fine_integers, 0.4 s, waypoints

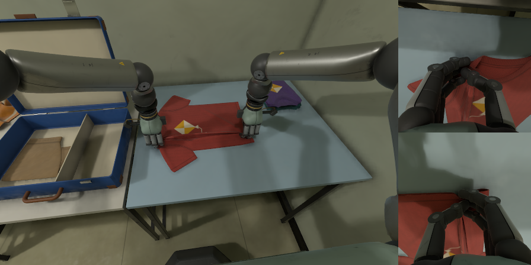R 585 -270 779, -3 -1 -100, -100 0 3, 0, tips 0 0 140, 23 -2 142, 0 12 147, -23 2 143. L 585 112 779, -2 0 -100, 100 -1 -2, 0, tips 0 2 140, 23 1 142, 0 -13 147, -23 -4 144. Base. Head -7 49. Camera 133 -10 1335, 65 -8 -75, -12 -99 0
58541,-27010,77936,22088,-22015,-224,0,0,1,13973,2303,-217,14165,0,1177,14673,-2303,195,14342,58508,11208,77885,-22185,-21996,220,0,0,162,13988,2303,88,14168,0,-1338,14700,-2303,-355,14406,0,0,0,-1201,8508

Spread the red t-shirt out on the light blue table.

58555,-27040,78537,22062,-22013,-228,0,0,1199,13274,2303,-336,14145,0,-366,14063,-2303,-254,14121,58534,11200,78622,-22174,-21995,213,0,0,-998,13298,2303,136,14112,0,250,14086,-2303,239,14105,-7,12,-2,-1187,8494
